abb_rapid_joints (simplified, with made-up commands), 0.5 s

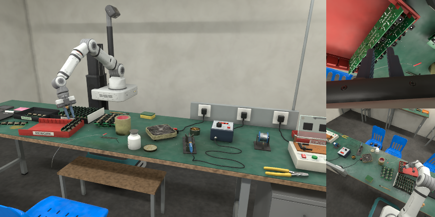R joints 93 52 78 30 48 -75, 107 -670 84, 37 -11 -92, 58 80 14, 20. Torso joints 466. Base. Camera 1101 -1786 569, -31 90 -30, 95 33 0
MoveAbsJ [93.1,52.3,78.0,30.0,48.3,-75.4], v10, fine, tool0;
g_MoveTo 20.3;
Set_torso [466.0];
Set_base [0.0,0.0,0.0];

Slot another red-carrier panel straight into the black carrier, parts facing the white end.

MoveAbsJ [89.8,49.5,81.3,15.4,44.5,-44.0], v150, fine, tool0;
